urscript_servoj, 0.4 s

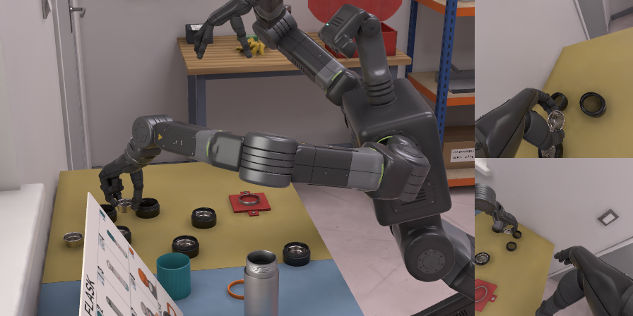R joints 140 34 -63 98 -88 115 -116, 448 -140 345, 0 0 -100, 100 0 0, 96, tips 15 -12 123, 21 106 124, 4 106 125, -13 107 122, -28 104 102. L joints 125 30 -109 79 98 -49 17, 671 102 66, 0 0 -100, -84 54 0, 35, tips 15 -21 124, 24 -71 125, 6 -71 125, -10 -41 57, -22 -41 51. Torso joints 126. Base. Camera 425 1617 794, 0 -93 -38, -100 1 0
servoj([2.4404, 0.5957, -1.1076, 1.7161, -1.5379, 2.0132, -2.0220]) # right
rq_move(0) # right
set_thumb([0.015, -0.012, 0.123]) # right
set_index([0.021, 0.106, 0.124]) # right
set_middle([0.004, 0.106, 0.125]) # right
set_ring([-0.013, 0.107, 0.122]) # right
set_little([-0.028, 0.104, 0.102]) # right
servoj([2.1782, 0.5242, -1.8989, 1.3751, 1.7122, -0.8603, 0.2952]) # left
rq_move(163) # left
set_thumb([0.015, -0.021, 0.124]) # left
set_index([0.024, -0.071, 0.125]) # left
set_middle([0.006, -0.071, 0.125]) # left
set_ring([-0.010, -0.041, 0.057]) # left
set_little([-0.022, -0.041, 0.051]) # left
set_torso([0.126])
set_base([0.000, 0.000, 0.0000])

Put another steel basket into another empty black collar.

servoj([2.4437, 0.5940, -1.1067, 1.7128, -1.5377, 2.0148, -2.0232]) # right
servoj([2.2394, 0.4180, -1.9651, 1.4990, 1.6269, -0.8134, 0.5637]) # left
rq_move(201) # left
set_thumb([0.016, -0.037, 0.121]) # left
set_index([0.023, -0.061, 0.123]) # left
set_middle([0.006, -0.062, 0.122]) # left
set_ring([-0.010, -0.042, 0.056]) # left
set_little([-0.021, -0.041, 0.051]) # left
set_torso([0.125])
set_base([0.000, 0.000, -0.0002])
